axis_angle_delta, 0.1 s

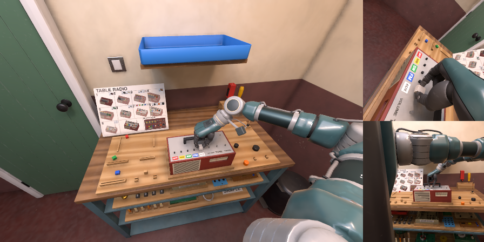R 418 -321 161, 3 6 -100, 39 92 7, 3, tips 15 35 124, 16 61 125, 6 45 62, -10 42 56, -22 42 51. Base. Head -31 40. Camera 125 -49 631, 66 -39 -64, -51 -86 0

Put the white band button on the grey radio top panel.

position: 0.0 -0.1 -0.6; rotation: 0.31 -0.95 0.03 0.4; gripper: 0.0; thumb: 0.1 1.0 -0.4; index: 0.1 -1.0 -0.3; middle: 0.0 0.0 0.0; ring: 0.0 0.0 0.0; little: 0.0 0.0 0.0
